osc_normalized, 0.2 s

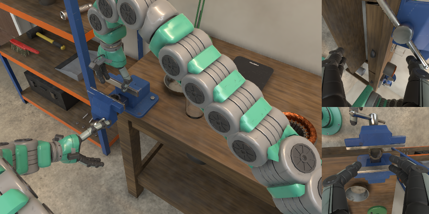R 789 -93 1039, 6 3 -100, 94 34 7, 60, tips 0 -39 146, 12 38 147, -12 38 147. L 699 20 897, -4 -89 -46, 18 -46 87, 126, tips 0 78 144, 12 -74 147, -12 -74 147. Camera 173 186 1648, 54 -41 -74, -59 -80 1

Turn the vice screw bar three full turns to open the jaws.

[0.000, 0.000, 0.000, 0.000, 0.000, 0.000, 0.05, 0.000, 0.000, 0.000, 0.000, 0.000, 0.000, 0.000, 0.000, 0.000, 0.000, 0.000, 0.000, 0.000, 0.000, 0.000, -1.00, 0.000, 0.000, 0.000, 0.000, 0.000, 0.000, 0.000, 0.000, 0.000]
